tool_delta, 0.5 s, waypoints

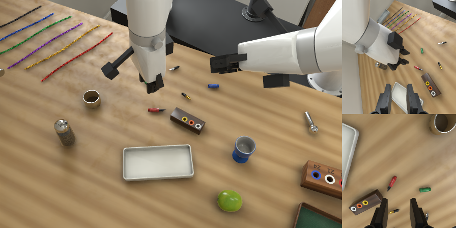R -33 634 509, 0 100 1, -48 -1 88, 32. L 125 493 438, -76 57 30, 65 61 46, 22. Camera 759, 3 84 54, 100 -3 0

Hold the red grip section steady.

R500486546501500557500 L500500500
